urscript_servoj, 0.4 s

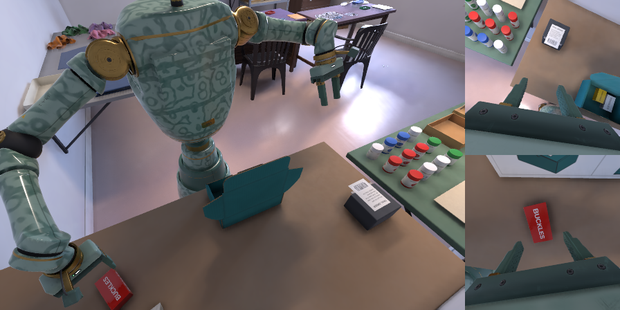R joints 26 68 -31 84 99 -95 20, 411 -527 100, 2 0 -100, 24 -97 0, 80. L joints 46 74 -30 132 101 -109 83, 428 342 315, 46 2 -89, 0 -100 -2, 59. Torso joints 379. Base. Camera 755 -312 723, -56 40 -72, 59 80 -2
servoj([0.4595, 1.1861, -0.5350, 1.4602, 1.7238, -1.6549, 0.3409]) # right
rq_move(69) # right
servoj([0.7947, 1.2831, -0.5247, 2.3119, 1.7695, -1.9052, 1.4555]) # left
rq_move(119) # left
set_torso([0.379])
set_base([0.000, 0.000, 0.0000])

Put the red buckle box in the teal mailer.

servoj([0.3947, 1.1642, -0.5369, 1.4315, 1.6637, -1.5579, 0.2871]) # right
servoj([0.7951, 1.2826, -0.5250, 2.3116, 1.7696, -1.9060, 1.4557]) # left
set_base([0.000, 0.000, 0.0001])
